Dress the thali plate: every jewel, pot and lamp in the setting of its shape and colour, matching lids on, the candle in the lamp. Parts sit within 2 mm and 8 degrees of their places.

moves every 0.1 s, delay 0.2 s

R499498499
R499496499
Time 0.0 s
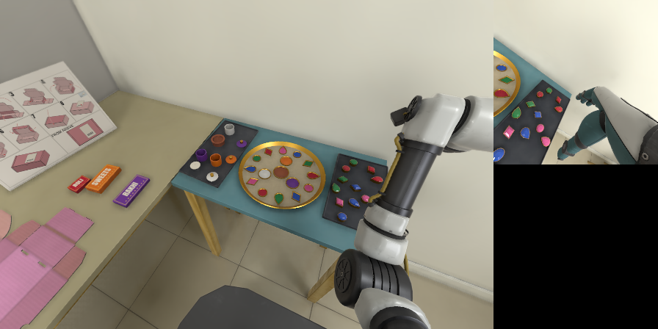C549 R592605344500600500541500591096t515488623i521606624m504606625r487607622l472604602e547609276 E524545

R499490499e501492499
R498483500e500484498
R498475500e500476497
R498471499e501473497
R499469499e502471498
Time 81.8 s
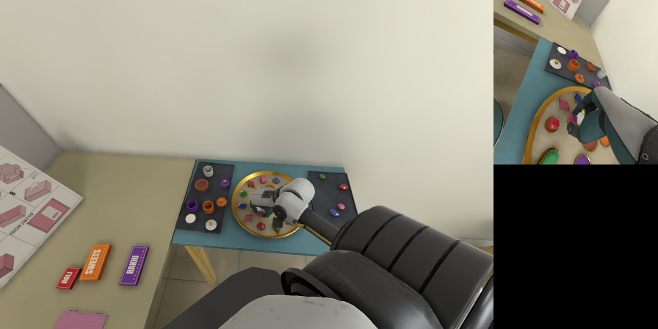C550 R505683347499600500408500540007t515531624i515562625m507545563r490543556l478542551e573624274 E464550

R485506499500490500500
R493504499500495500500
R498502499
hold
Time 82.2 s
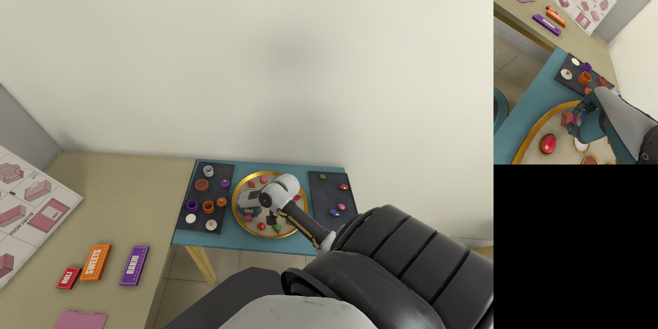C550 R498686346499600500403499524007t515531624i515562625m507545563r490543556l478542551e564628276 E464550

R499499500
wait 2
R499500500
R500502500500499499500
R500505499
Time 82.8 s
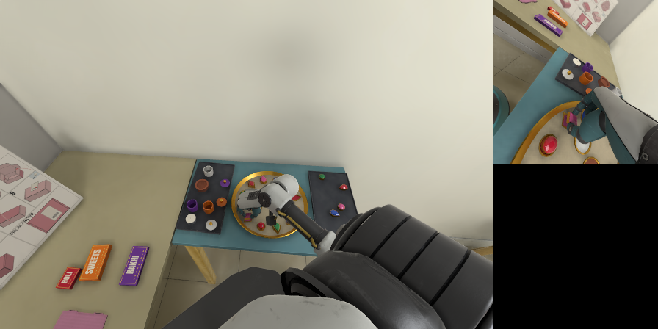C550 R498686346499600500403499524007t515531624i515562625m507545563r490543556l478542551e563629276 E464550

R499506499500499499500
R499506499
R499504500
R499502500
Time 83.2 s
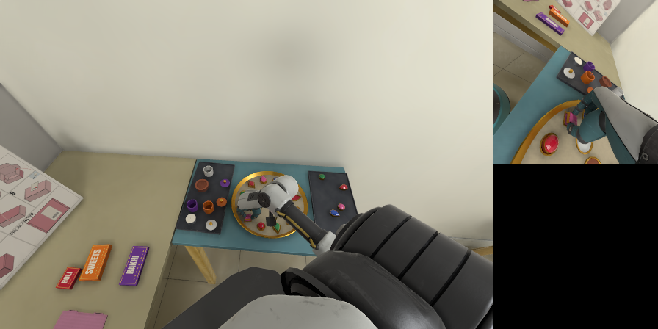C550 R498688346500600500403500523007t515531624i515562625m507545563r490543556l478542551e562629276 E464550

hold
hold
Rt500506499i501494499
Rt500499500i500499500
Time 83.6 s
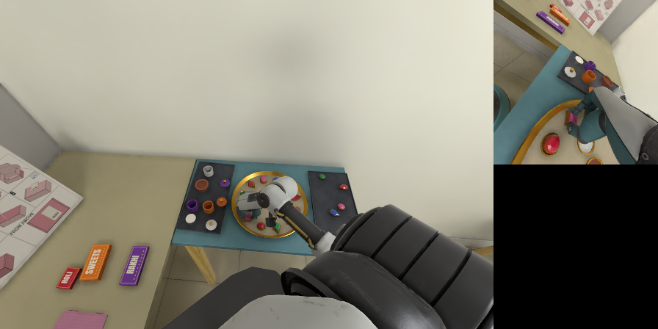C550 R498689347500600500403500523007t516531624i515562625m507545563r490543556l478542551e562629276 E464550

Rt500498500i500502500
R500499499t500496500i500504500
R500495499t500491500i500510500m500500502r500499502l500499501
R500491499t500490500i500510500m500497504r500497503l500499503
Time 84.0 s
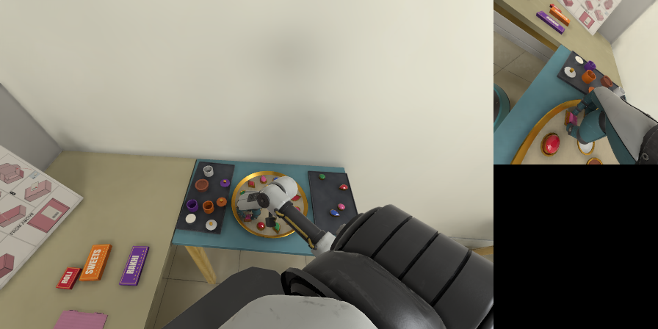C550 R498689347500600500403500523010t515529624i515564625m507544563r490543556l478542551e562629276 E464550

R501485500501501500500t500494500i500506500m499499508r500499505l500499503
R504483500501503500500t500499500m499499507r500499503l501498506
R514487502501509500500m500501506r500501505l500500503
R524493503501516499500m500501504r500499505l500501503
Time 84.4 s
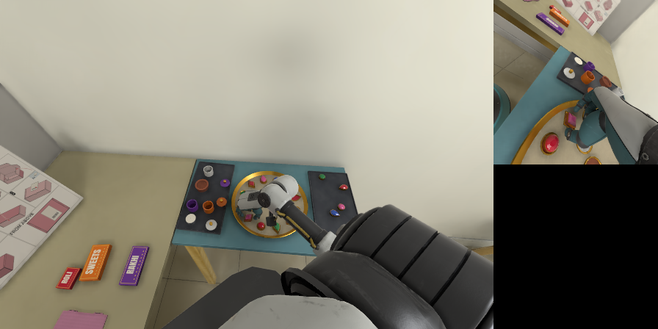C550 R499686346500600500403500523023t515520624i515573625m506543569r490541560l478540554e565628276 E464550

R536498504502523499500r500499505l500500502
R544498504502528499500l501500501
R548499504502529499500l501499501
R548498505503528498500
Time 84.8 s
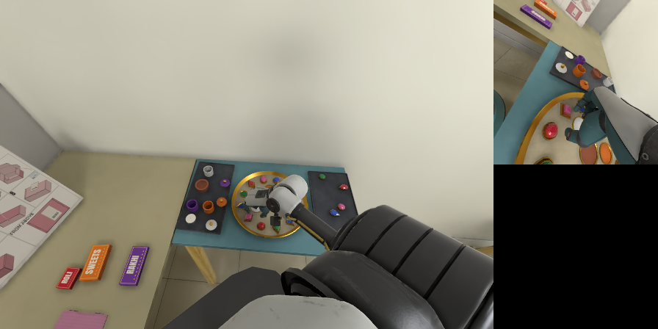C550 R509683348501600502410500544022t515521624i515573625m506544574r490540565l478540558e578621273 E464550

R548499506503527498500l500499501
R547499506502526497500
R546500506501525497500
R545500506501524497500
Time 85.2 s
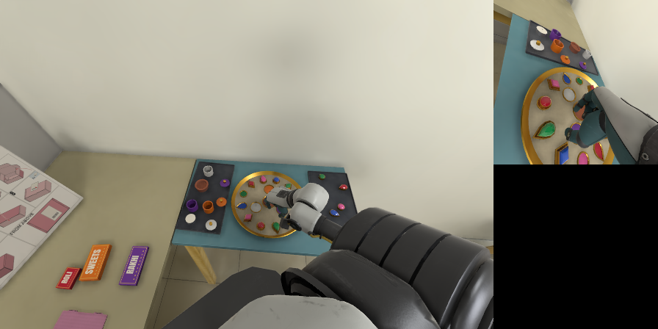C550 R527683350504600504432500573022t515521624i515573625m506544574r490540566l479539559e590610271 E464550

R546500506502523497500
R546499506502522498500
R548499506501521497500
R549499506501521497500
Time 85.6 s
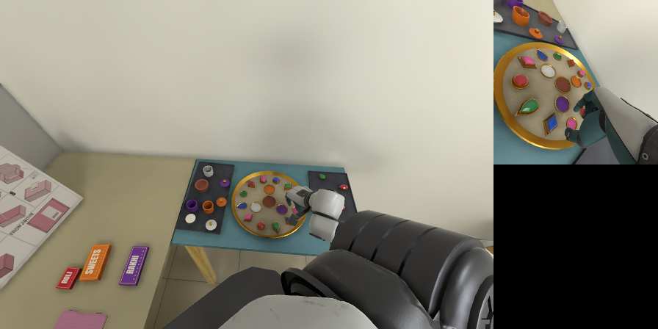C550 R545683352509600503457501590022t515521624i515573625m506544574r490540566l478539559e599599273 E464550

R551499507501520497500
R552499507501520497500
R553499507500519497500
R551499507500517497500
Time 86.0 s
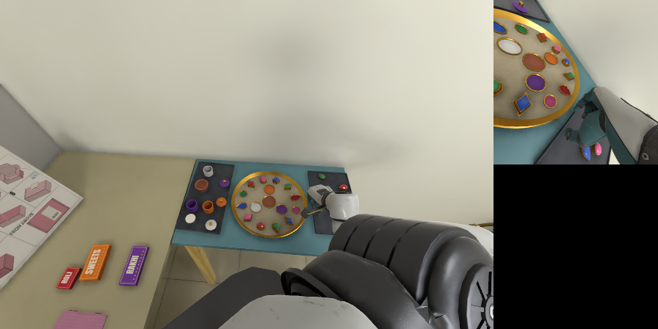C550 R564683355513599502482500598022t515521624i515573625m506544574r490540566l478539559e605585282 E464550

R545499506500514497500
R536499505500510497500
R522499503500506498500
R512499501500503499500
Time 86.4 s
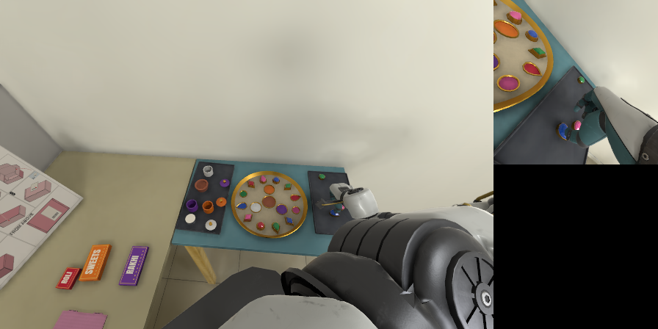C550 R583684357516599499503500600022t515521624i515573625m506544574r490540566l478539559e606575290 E464550

hold
R500498499500501500500
R499498500
hold
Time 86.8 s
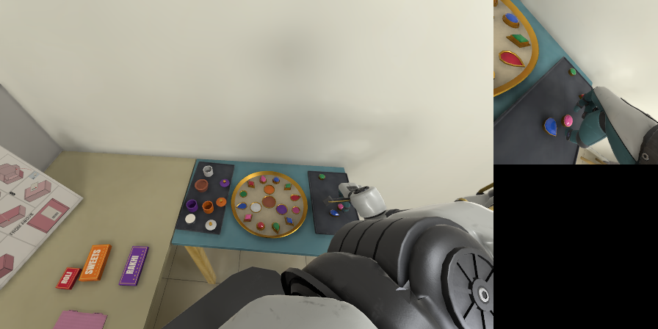C550 R588684357517598499507500600022t515521624i515573625m506544574r490540566l478539559e606574291 E464550

hold
R499500500
R499502500
R499505500
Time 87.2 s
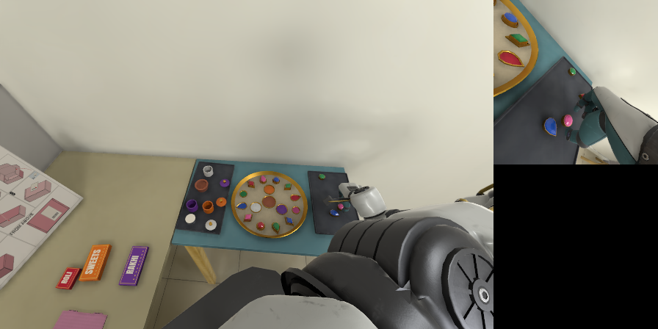C550 R588684357517599498507500600022t515521624i515573625m506544574r490540566l478539559e606575290 E464550

R499507500
R498507500
R498505500
R498502500
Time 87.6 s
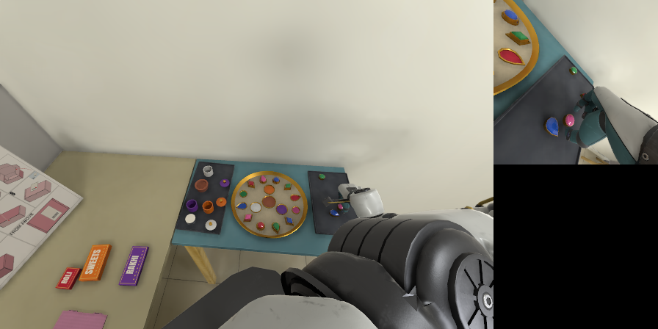C550 R588687358517599498507500600022t515521624i515573625m506544574r490540566l478539559e605582283 E464550

hold
R499499500
hold
hold
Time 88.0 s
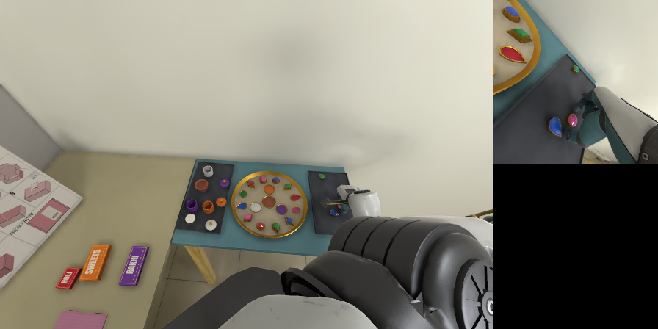C550 R588688358517599498507500600022t515521624i515573625m506544574r490540566l478539559e604585282 E464550

R499499500t500505500i500495500
R499500500
Ri500495500
Rt500504500i500495500
Ri500495500
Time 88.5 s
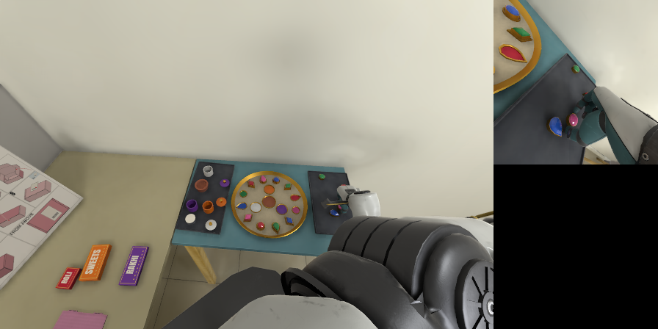C550 R588689358517599498507500600016t515526624i515569626m506544574r490540566l478539559e604586281 E464550

Rt500504500i500495500
Rt499500500i500498500
Rt500505499i500494498m500500499r500500499
Rt500510498i501489497m500500497r500500497l501501498
